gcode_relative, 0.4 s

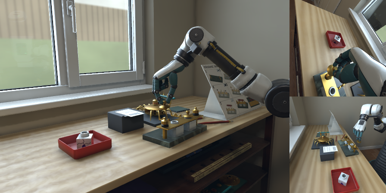R 586 -233 165, 0 0 -100, 95 33 0, 3, tips 15 38 124, 24 61 126, 6 52 124, -10 41 57, -21 41 52. Base. Camera 383 517 317, 34 -92 -18, -94 -34 -2

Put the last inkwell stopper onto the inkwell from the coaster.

G91 G1 X-14.0 Y-58.4 Z-21.2 A0.3 B-0.3 C-11.2 S0.0
M100 (index) 0.3 -1.2 -0.8
M100 (ring) 0.3 1.7 -0.8
